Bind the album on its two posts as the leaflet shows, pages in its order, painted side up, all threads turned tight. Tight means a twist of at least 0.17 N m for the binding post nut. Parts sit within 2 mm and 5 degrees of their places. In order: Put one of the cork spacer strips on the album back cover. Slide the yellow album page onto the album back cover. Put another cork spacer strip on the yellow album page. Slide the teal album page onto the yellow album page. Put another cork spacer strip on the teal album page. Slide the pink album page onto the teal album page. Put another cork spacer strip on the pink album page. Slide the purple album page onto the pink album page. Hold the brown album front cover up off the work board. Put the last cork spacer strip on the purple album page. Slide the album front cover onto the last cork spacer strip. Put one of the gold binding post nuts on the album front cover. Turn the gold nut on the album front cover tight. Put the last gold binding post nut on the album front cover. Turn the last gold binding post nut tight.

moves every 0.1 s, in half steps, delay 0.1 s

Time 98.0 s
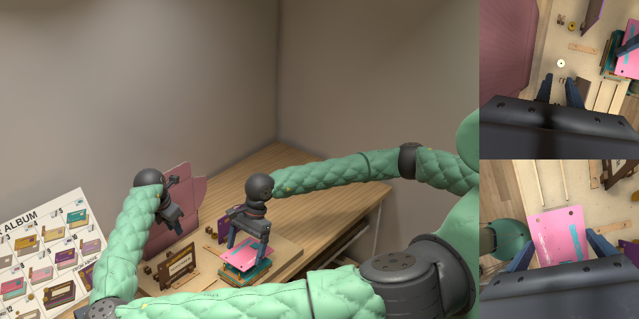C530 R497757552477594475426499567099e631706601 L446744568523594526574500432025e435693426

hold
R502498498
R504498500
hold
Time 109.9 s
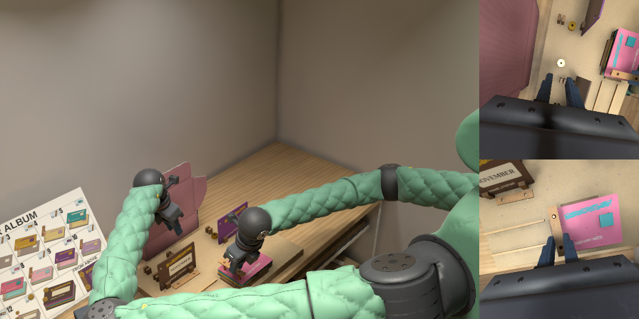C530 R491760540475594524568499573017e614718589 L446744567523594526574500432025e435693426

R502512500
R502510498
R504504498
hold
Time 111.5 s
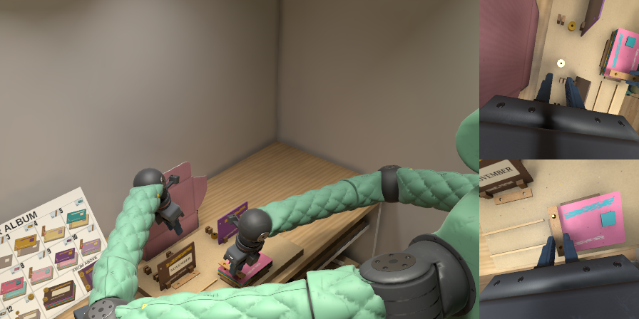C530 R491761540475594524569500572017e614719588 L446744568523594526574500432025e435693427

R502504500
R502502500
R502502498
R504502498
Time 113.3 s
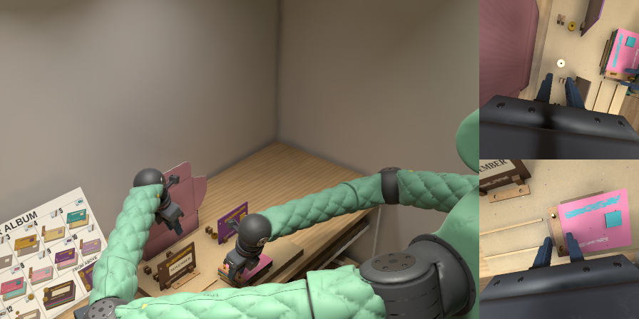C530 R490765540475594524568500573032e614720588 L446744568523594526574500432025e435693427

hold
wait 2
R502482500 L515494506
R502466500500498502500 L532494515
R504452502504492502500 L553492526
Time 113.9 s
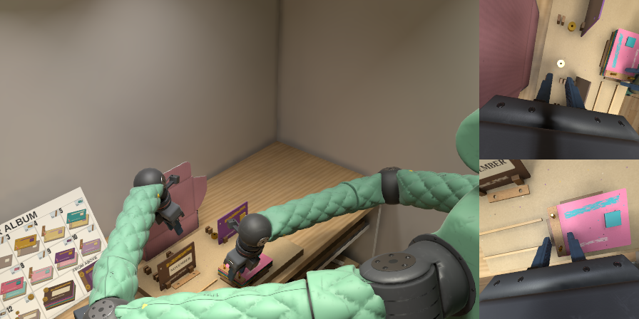C530 R491764540475594524568499573032e614720588 L447744568523594526574500433025e435693427

R509448505506486499540 L571488539e508508555
R509450507510480499540 L583486545e509504567
R509458511514474500540e502456520 L590486549498500500500e514512571
R509466511516470500540 L587488545e516516571
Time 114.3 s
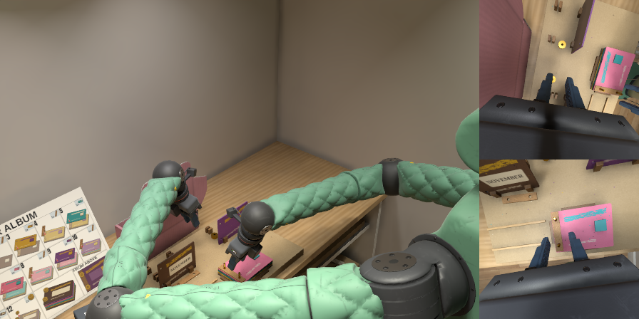C530 R491754541472592526561496579048e614713591 L461743576523594525574500432025e436693436

R507472511516468500540 L579488542
R507478509516468500500 L562494534
R509478511516468500500 L547500523
R511480511516468500500 L527510511
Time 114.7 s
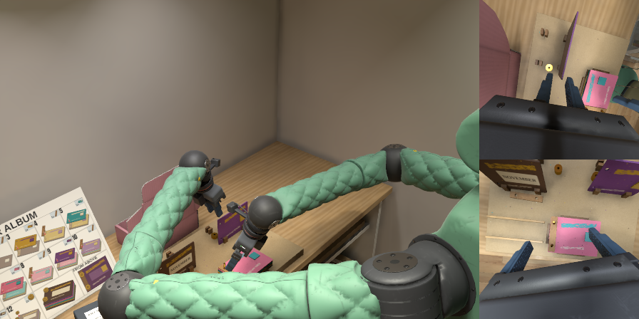C530 R492748544465589530540485590110e617703596 L477741586523594525574500432025e438695448

R509478511516468500500 L515516504
R509478511516468500500 L506510501
R509478511516468500500
R509478511516468500500
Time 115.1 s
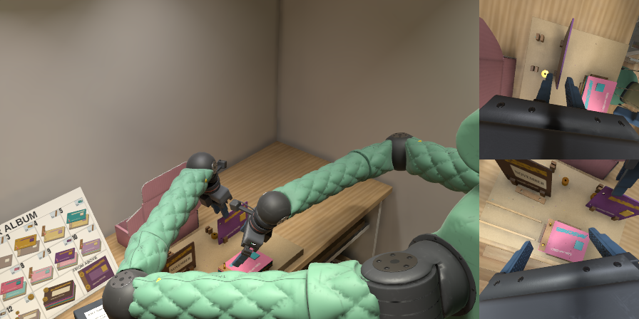C530 R494744547456584531514472595110e623694601 L480744588523594525574500432025e439697451

R509478511516468500500
R511480509516468500500
R509480509514468500500
R509478511514470502500e526468513
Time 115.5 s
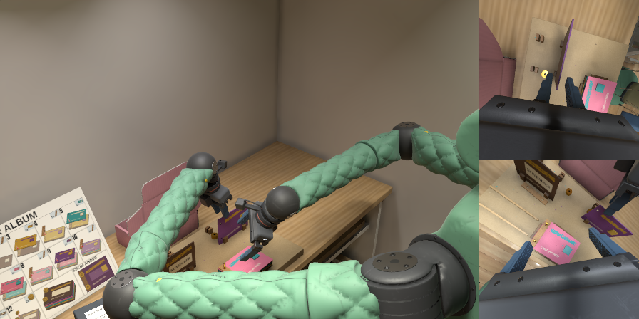C530 R496740549450581530493462592110e627689604 L481744588523594525574500432025e439697451

R509480509516470502500
R509478509516468500500
R511480509516468500500
R511478509516468500500
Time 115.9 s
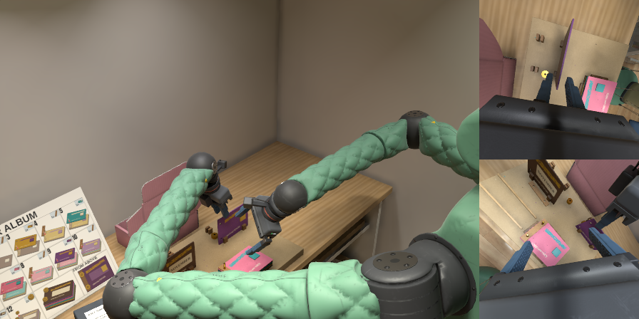C530 R497736552442577526473451583110e633681607 L480744588523594525574500432025e439697451

R511478509516468500500
R509478507516468500500
R509482507514470500500
R509484507512476501500
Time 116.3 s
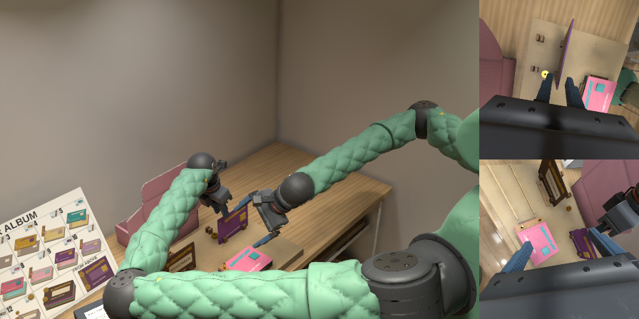C530 R499732554436574520452441565110e640672610 L480744588523594525574500432025e439697451

R509486505510480501500e515474504
R506488501508484499500e508478503
R506490501504490500500
hold
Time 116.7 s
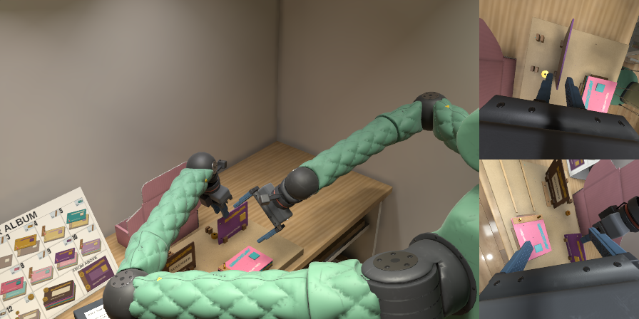C530 R500729555433572516444437554110e643668610 L480744588523594525574500432025e439697450

hold
hold
L504504498
L506514495502502500500
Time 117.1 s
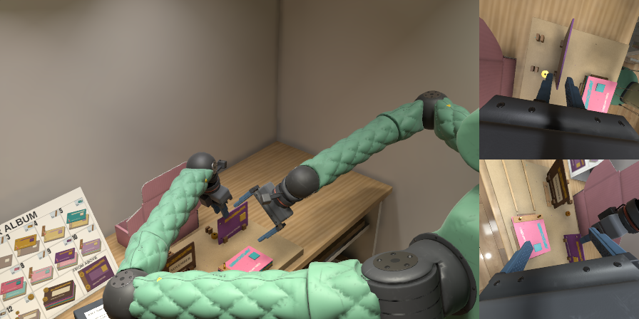C530 R500729556433572516444436553110e644668610 L480744588523594525574500432025e439697450

L504522496
L504526498
L504524500
L504516500
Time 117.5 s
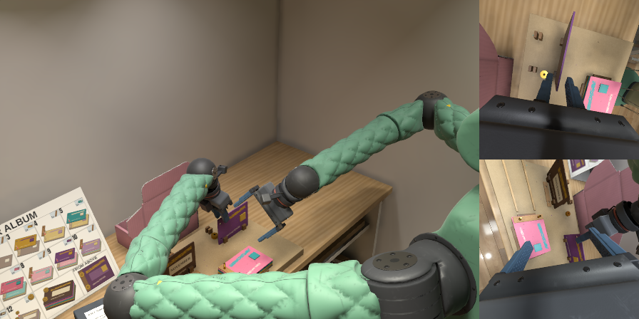C530 R500729556433572516444436553110e644668610 L481749587524594525573500432025e440699450

hold
L502498500
L502496500500500502475
hold
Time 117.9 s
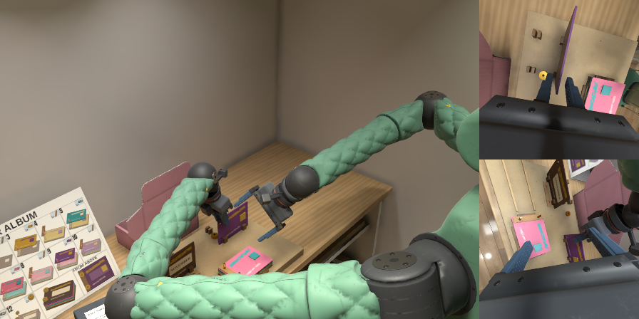C530 R500729556433572515444436553110e644668610 L481752587524594525573500432025e440700450

hold
hold
hold
hold
L502482498
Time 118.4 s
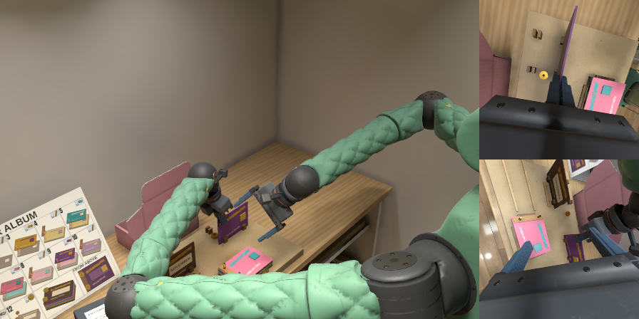C530 R500729556433572515444436553110e644668610 L481752587523594525573500432003e440700450

L502468498
L504454498498500498500
L505450493496500496500
L506456485493500491500
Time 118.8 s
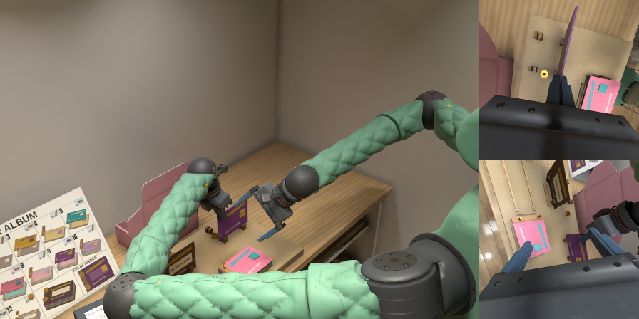C530 R500729556433572516444436553110e644668610 L481745587524594524573499432002e439697450

L508466477488500485500
L511476469482500480500
L512480462477500476500
L512484459475500475500
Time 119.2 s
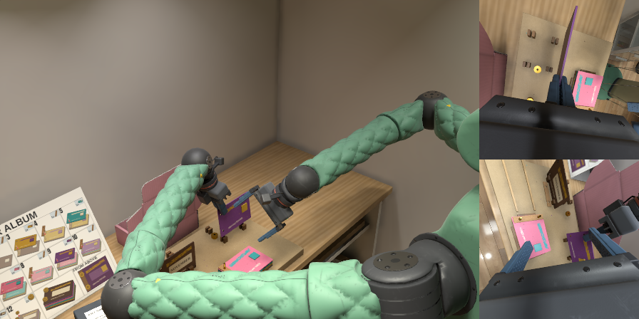C530 R500729556433572516444436553110e643668610 L482739582533593516573486433002e439696449

L512484459475500475500
L512482459475500475500
L514480458475500475500
L511480457475500475500
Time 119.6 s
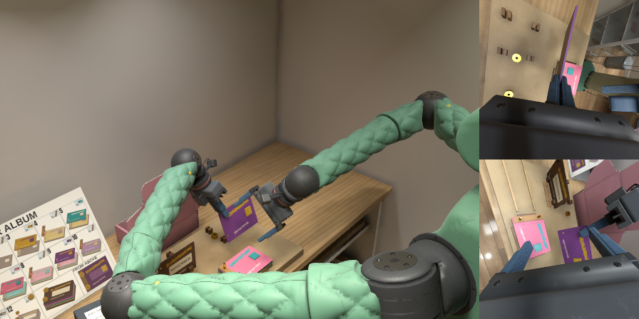C530 R500729556433572515444436553110e644668610 L484736572553585498566457439002e439697448

L510482459475500475500
L512482459477502474500e503508506
L510482461477502476500
L509484469480500480500
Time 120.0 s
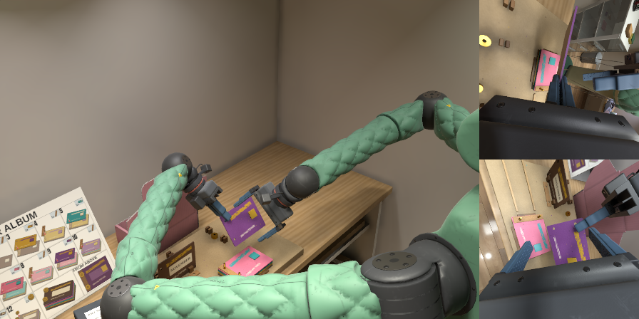C530 R500729556433572515444436553110e644668610 L486733564566573485557437447002e439698446

L509486475484500484500
L506488481489500487500
L505490487493500493500
L505496493498500496500
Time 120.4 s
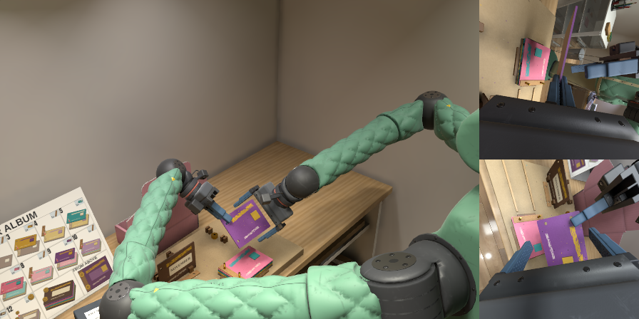C530 R500729556433572516444436553110e644668610 L487730558576561477548424456002e439699444

hold
hold
L502496500
hold
hold
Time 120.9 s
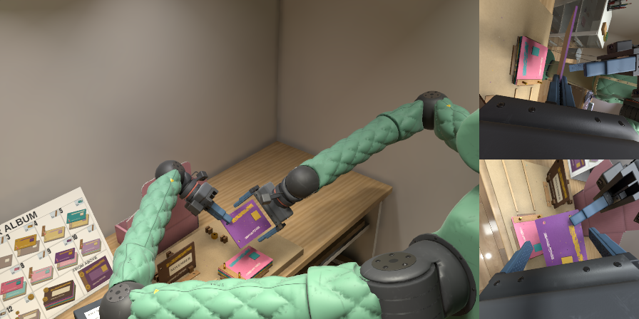C530 R500729556433572516444436553110e644668610 L487730558576560476547423456002e439700444

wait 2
R498506504502500500500
R493514511
R489518513
R491516513
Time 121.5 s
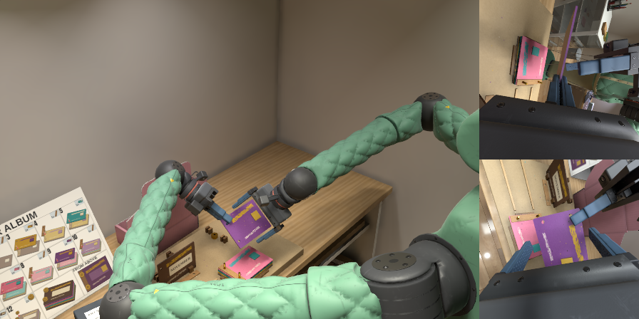C530 R499732557433572516443436552110e643669610 L487730558576560476547423456002e439699444

R493514511
R495512509
hold
hold
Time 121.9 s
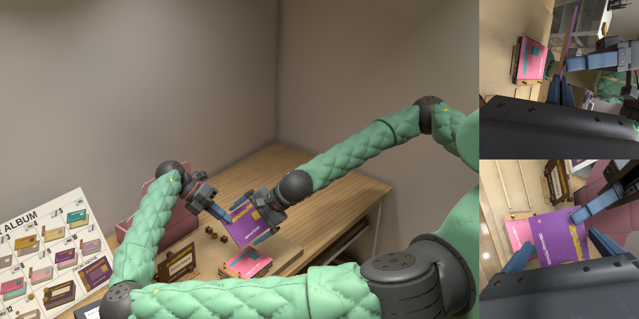C530 R497735560433572516443436552110e642672610 L487730558576560476547423456002e439699444

R502496498502500500460
R502498498502500500460
R502498500500500500460
R504498500500500502460
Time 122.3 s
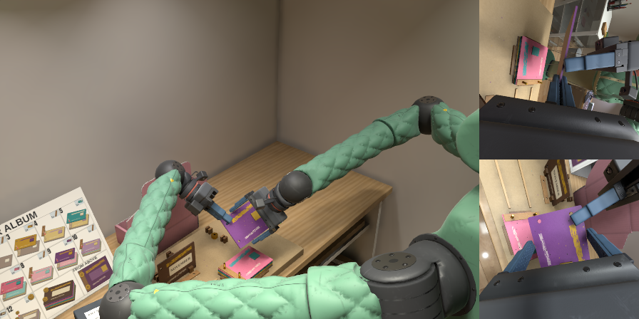C530 R496735559433572517443436552099e642672610 L487730558576560476547423456003e439699444

R504496500500500502490
R504496500500500500490
R504496500500500500490
hold
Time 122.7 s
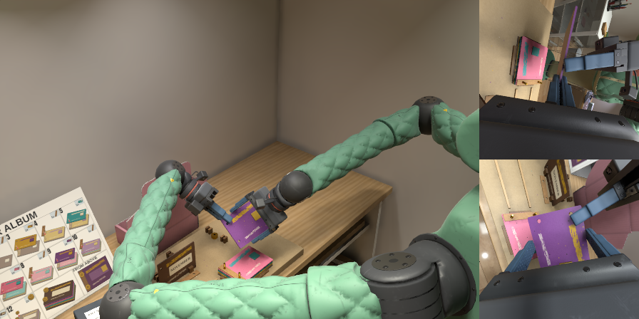C530 R496735560433572516443436552099e642672610 L487730558576560476547423456002e439699444

hold
hold
hold
L502496498500500500523
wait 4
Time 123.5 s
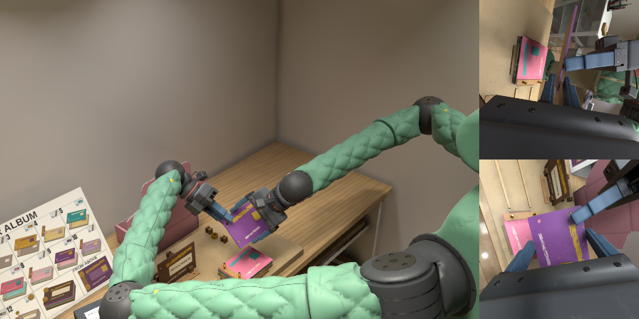C530 R497735560433572516443436552099e642672610 L487730558576560476547423456025e439699444

R502496498
hold
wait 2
L492488503
R504498498 L479480506500500502500
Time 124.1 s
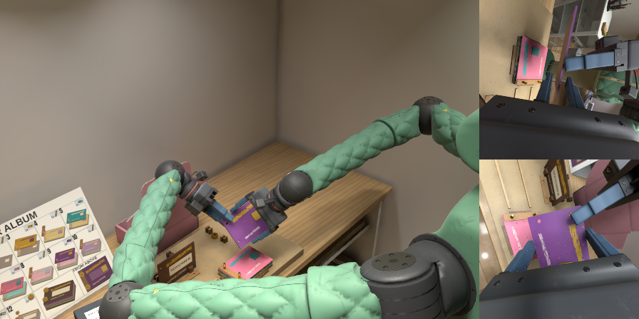C530 R496735560433572516444436552099e642672610 L487730558576560476547423456025e439699444

R504504498496500496500 L466480502505500506500
R504510496491500493500e488494497 L455484495509500509500
R503518492487500487500 L450498483514500517500
R505528489484500480500 L449514473518500522500
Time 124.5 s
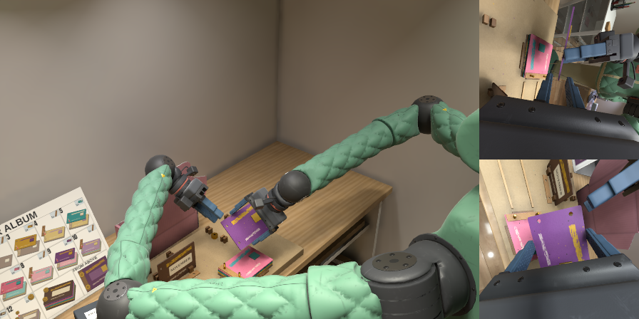C530 R497737559436575513441440555099e641671610 L478727558573565479551428453025e438697443

R507534489479500476500 L448522465523500526500
R507536489475500475500 L444526464525500527500
R507538489475498475500 L444526466525500527500
R507538487475498473500 L444526466525500527500
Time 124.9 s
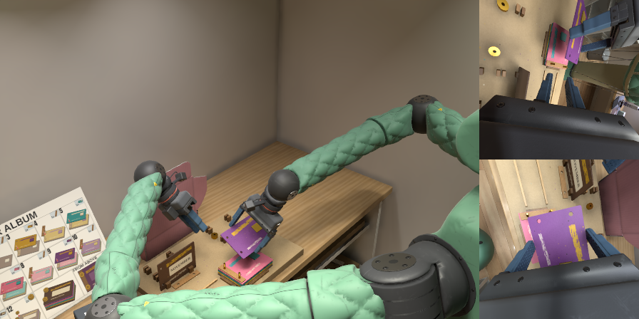C530 R497746557451587499432462563099e637670609 L465733551559580492563448442025e435694430

R507536487475500473500 L442526464527500527500e495486436
R507534489477500476500 L442524464527500527500
R507530489480500480500 L442522464525500529500
R505522489484500484500 L448520467523498528500
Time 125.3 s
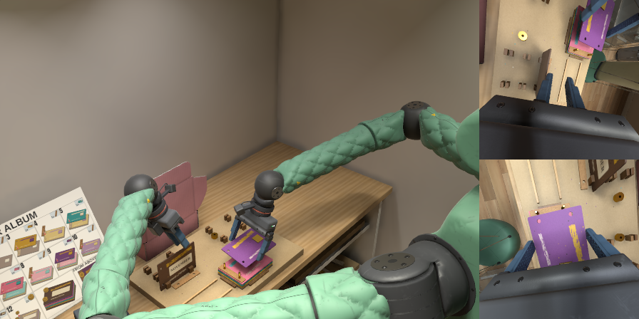C530 R498754555468593483427487567099e632674607 L452739543541591509571474434025e434690413

R505516493489500487500 L452518469521498524500
R504510496491500491500 L461514474518500518500
L474508483513500513500
L485506490507500509500
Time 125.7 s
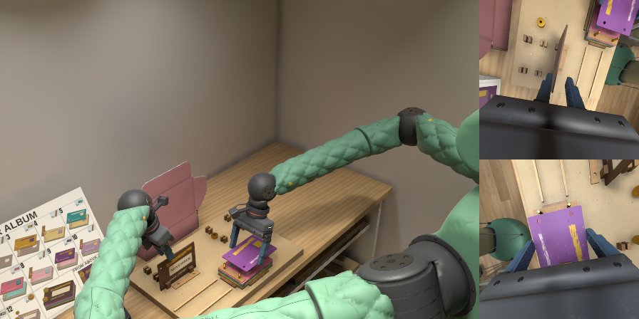C530 R498758553477594475426500568099e629679606 L442743537526594523574496432025e435687399

L493502495505500506500
hold
L504496498500500500500
hold
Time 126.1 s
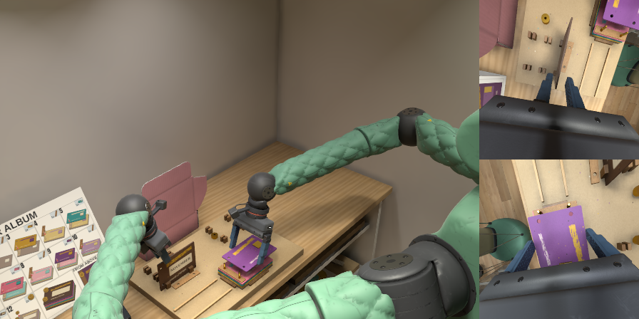C530 R498758553477594475426500568099e629679606 L440744536523594525574500432025e435687395

hold
R497498492 L502504500
R490498485 L500512502
R488498483502502500500 L500522500
R491498487 L502526500
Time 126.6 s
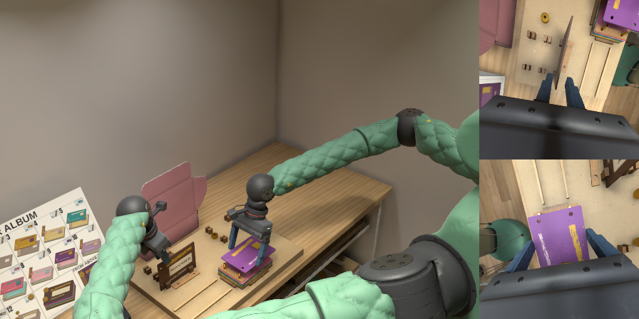C530 R497758552477594475426500568099e627679605 L440746536523594525574500432025e435687396

R495500492 L504522500
R500502496 L504512500
R504506498 L502502498
R504510500 L502498498
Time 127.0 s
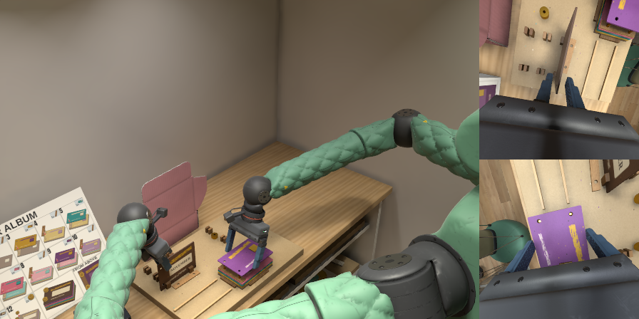C530 R495759550477594476427499568099e625679604 L440751536523594525574500432025e436689396

R502514500e487514493
R502518500e487514493
R502516500 L502496500
R502512498
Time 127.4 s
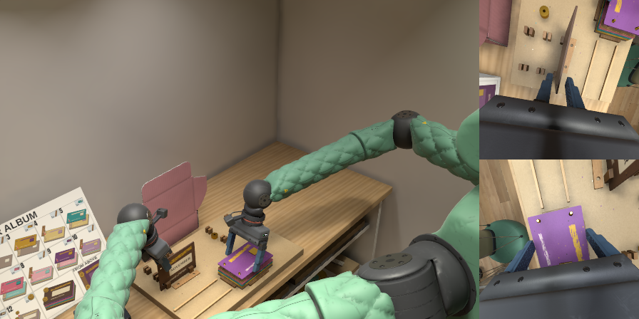C530 R495762550476594476427499568099e625681604 L440751536523594525574500432025e436689396

R504506498
R504500498
hold
hold
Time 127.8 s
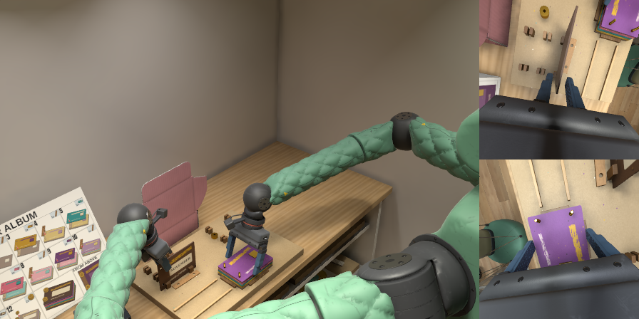C530 R495764550477594476427499568099e624682604 L440751536523594525574500432025e436689396

R502498500500500500511 L502496500500500500474
hold
hold
hold
hold
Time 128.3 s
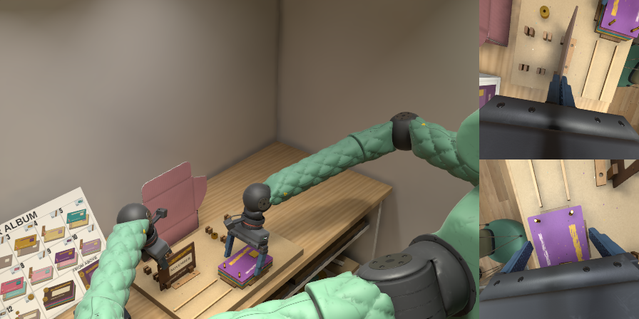C530 R495765550477594476427499568110e624682604 L440751536523594525574500432003e436689396

hold
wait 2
R502482498 L504482498
R498466498 L502468500
R485454496 L500452500
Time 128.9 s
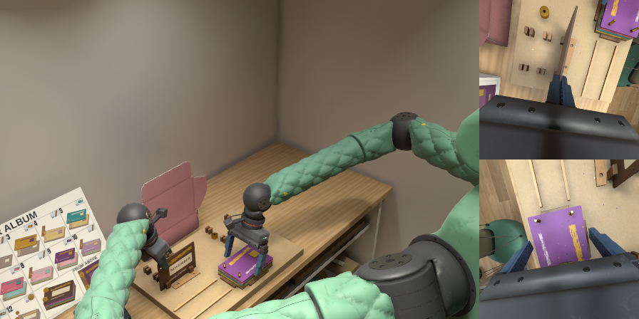C530 R495764550477594476427499568110e624681604 L440751536523594525574500432002e436689396

R469456493500502500460 L494444505
R445472490498502500460 L477452513500500500500
R424490486498504500460 L458462523
R408506482500504500460 L441472531e494502553
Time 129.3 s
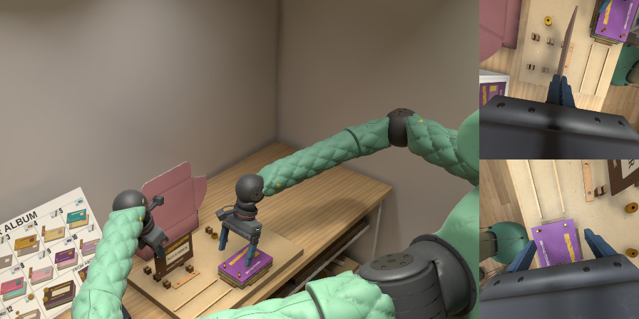C530 R485756548477594475428500569072e614679600 L436740538523594525574500432002e435687399

R399510481500504502470 L431476536
R401510481500504502500 L435476533
R410510484500504502500 L449480528
R428508486500504502500 L466482520
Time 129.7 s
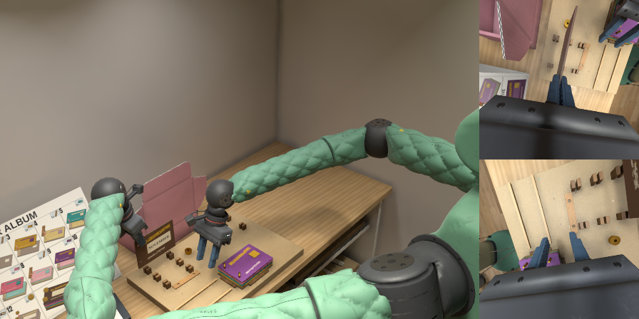C530 R464759544476594476430501571040e596683588 L421736545524594525573499432002e434687408

R446510488 L477486513
R469516493 L491490507
R488520497 L500494502
R498512500500502502500
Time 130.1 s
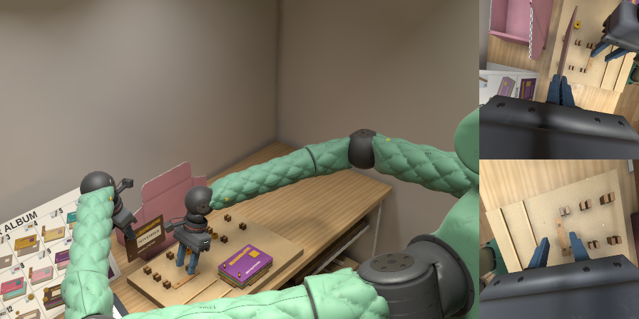C530 R453762543476594476431501572040e589686582 L417734548524594525573500432002e434687411

hold
hold
R502510500
R502524500
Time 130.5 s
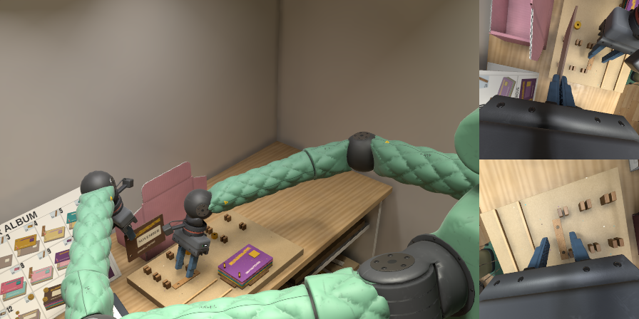C530 R453764542475594476431500572040e589686582 L417734548523594525573500432002e434687410

R504530500502500500500
R504528502
R504524500
R502514500
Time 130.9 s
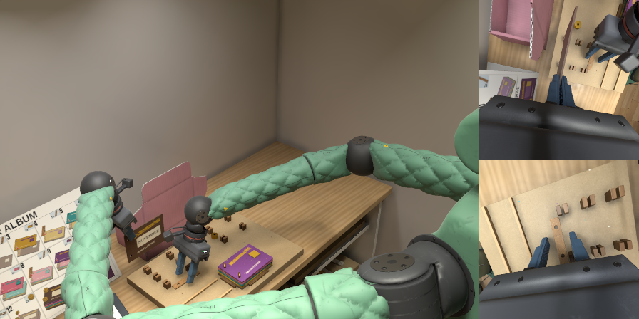C530 R453770543475594477431500572040e588690581 L417734548523594525573500432002e434687410

R502508498
hold
hold
R502494500
